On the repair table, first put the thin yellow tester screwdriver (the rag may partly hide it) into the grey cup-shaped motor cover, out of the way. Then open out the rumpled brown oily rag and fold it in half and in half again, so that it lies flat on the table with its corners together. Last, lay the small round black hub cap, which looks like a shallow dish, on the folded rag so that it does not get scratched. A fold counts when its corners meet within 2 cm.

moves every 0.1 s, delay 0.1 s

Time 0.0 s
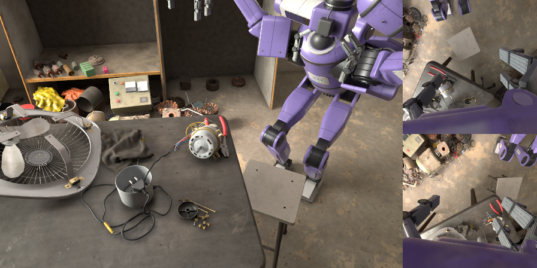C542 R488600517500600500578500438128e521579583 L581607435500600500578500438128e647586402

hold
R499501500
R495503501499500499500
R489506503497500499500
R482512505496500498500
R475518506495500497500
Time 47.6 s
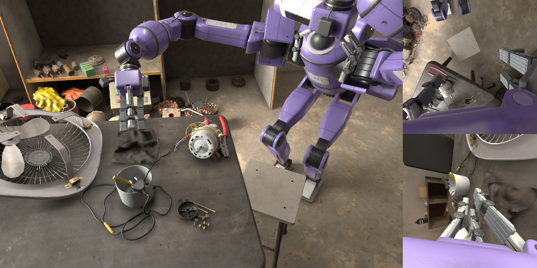C542 R446654432510550414494587550008e483628555 L581607435500600500578500438128e647586402

R498505499489500499500
hold
hold
R500500500
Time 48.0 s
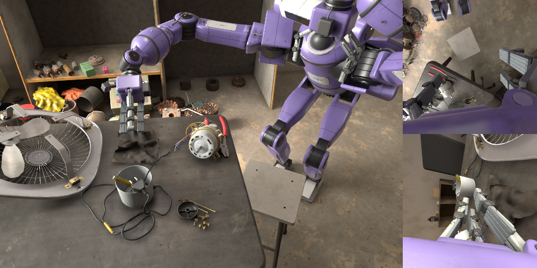C542 R446655432511538408495593538008e484631560 L581607435500600500578500438128e646586402

hold
R501501500500500500532
R501503498503500500500
R501506496508500501500
R502512492515499502500
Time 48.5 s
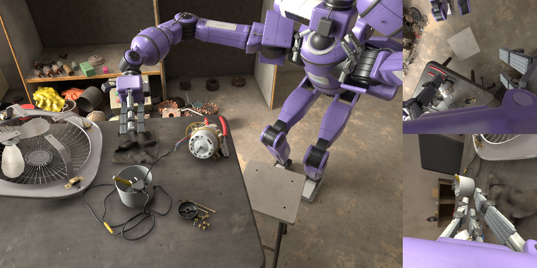C542 R446656431511541409495591541015e484631559 L581607435500600500578500438128e646586402

R502516489521499503500
R501517489526499504500
R500516492529500504500
R499511496531500505500
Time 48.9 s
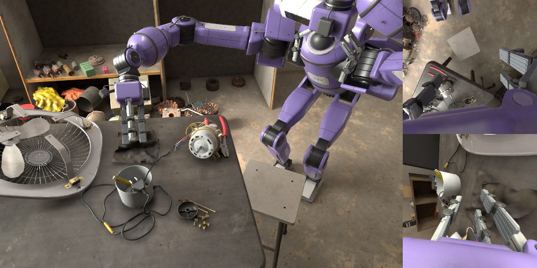C542 R447663427510568428490573568040e482629547 L581607435500600500578500438128e646586402

R499506500531499505500
R499500503531499505500
R499495506531499505500
R499490508528499504500
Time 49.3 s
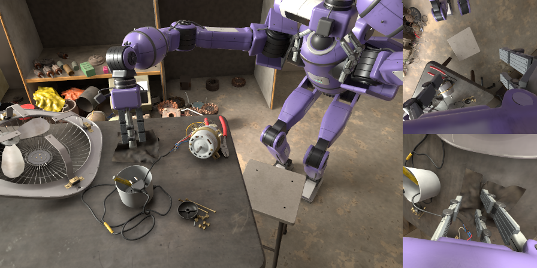C542 R446665427505594466486535593040e483625524 L581607435500600500578500438128e646586402

R498487509525499504500
R499490507518499503500
R500494504512499502500
R499498503506500501500
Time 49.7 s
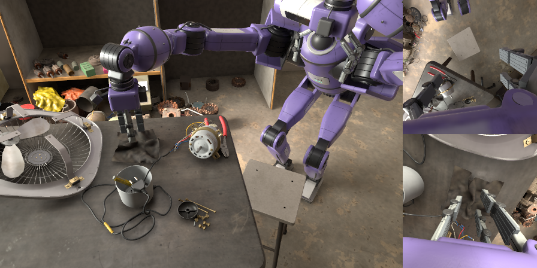C542 R446660431501600497484503599040e491618502 L581607435500600500578500438128e646586402

hold
R500500500
hold
R501501499500500500505
R501503500
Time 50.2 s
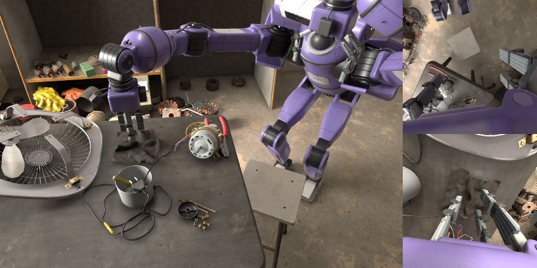C542 R446659431500600500484500599040e493617498 L581607435500600500578500438128e646586402

R500506500
R500511500500501500500
R501515500500502500500e496505505
R501519501500502500500e495505507
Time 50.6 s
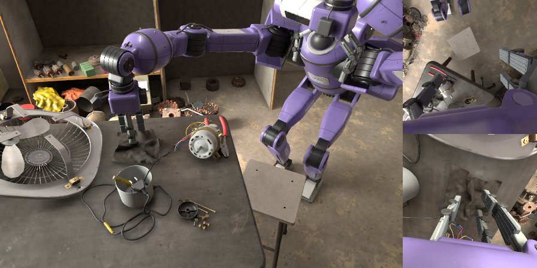C542 R446662431500600500485500599045e492618499 L581607435500600500578500438128e646586402

R501520501500503500500
R501519500
R501516499499502500500
R501512500
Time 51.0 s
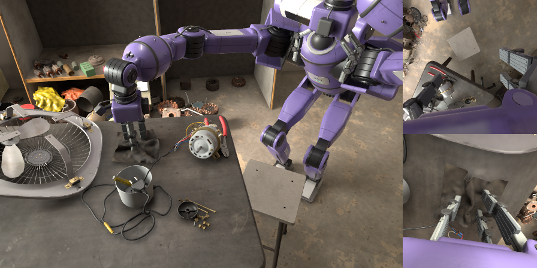C542 R446670431500600501488499599045e490621502 L581607435500600500578500438128e646586402

R501508501500501500490
hold
R500504499
hold
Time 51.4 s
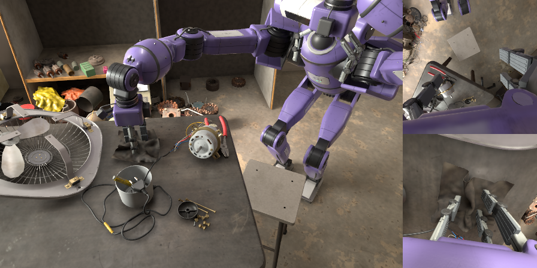C542 R447673431500600500490500599045e489623503 L581607435500600500578500438128e646586402

hold
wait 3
R500504499500500500492
hold
R500504498
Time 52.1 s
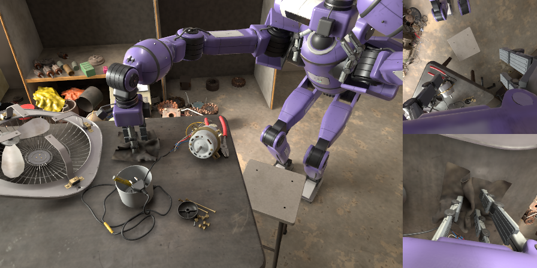C542 R447673431500600500490500599035e490623502 L581607435500600500578500438128e646586402

hold
hold
hold
R500503498500500500492
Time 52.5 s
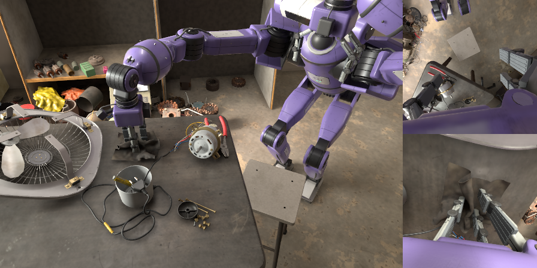C542 R447673431500600500490500599028e490623502 L581607436500600500578500438128e646586402

hold
R500503498
hold
R500503498500500500492
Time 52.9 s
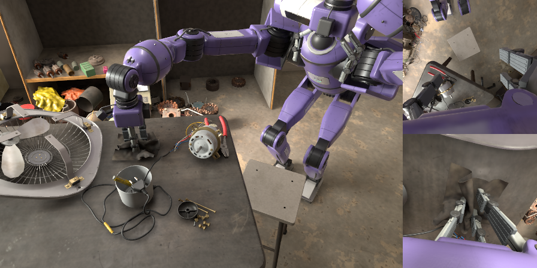C542 R447673430500600500490500599020e490623502 L581607436500600500578500438128e646586402

R500503497
hold
R500503498
R500503498500500500495
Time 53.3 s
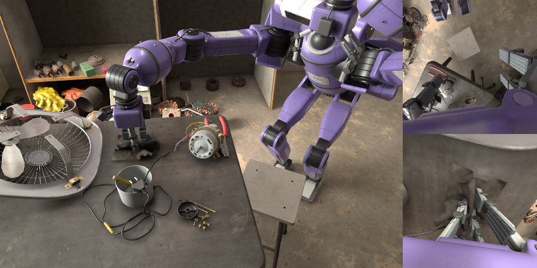C542 R447674430500600500490500599012e490623501 L581607436500600500578500438128e646586402

R500503497
hold
hold
R500503498
hold
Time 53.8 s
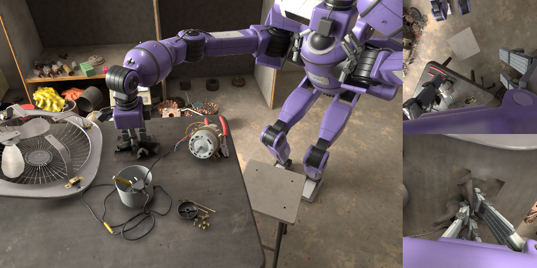C542 R447674429500600500490500600003e490623500 L581607435500600500578500438128e646586402

R500503497
hold
R500503497
hold
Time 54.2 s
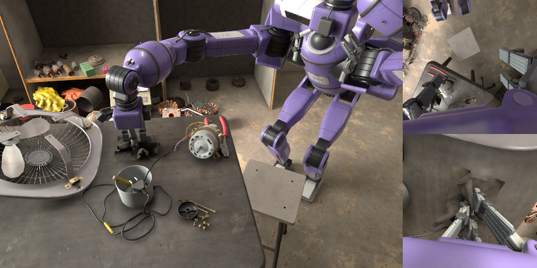C542 R447674429500600500490500600003e491623499 L581607436500600500578500438128e646586402

R500503497
hold
R500502497
R500498500499499500500
